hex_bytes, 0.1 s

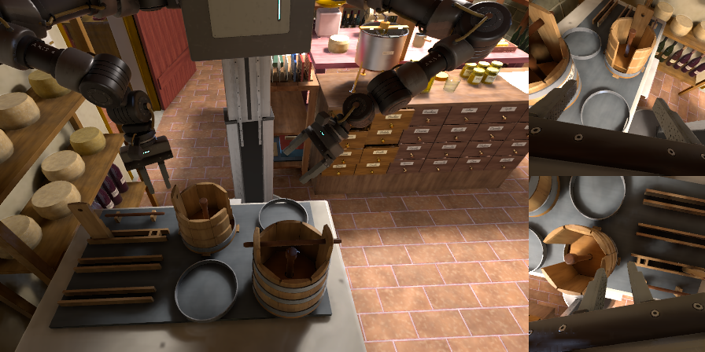R -280 534 513, 12 96 -25, -90 0 -44, 31. L 78 519 576, -73 64 -23, -30 0 96, 110. Base. Camera 774, -1 70 71, 100 1 0

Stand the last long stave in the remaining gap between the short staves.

7FB8477F882E7CF71CB86800800800800800800000800800800
